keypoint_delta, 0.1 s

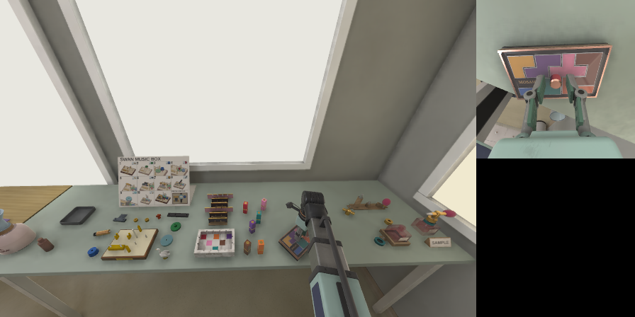R 296 695 458, 0 100 0, 80 0 60, 36. Base. Camera 740, 0 51 86, 100 0 0

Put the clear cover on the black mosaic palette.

R500485500481500486519500514 B500500500
